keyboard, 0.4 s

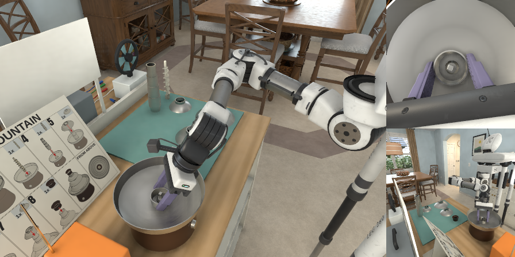R -82 538 406, -51 85 -11, -22 0 97, 51. Base. Camera 654, 0 62 79, 100 0 0

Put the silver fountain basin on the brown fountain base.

> z24
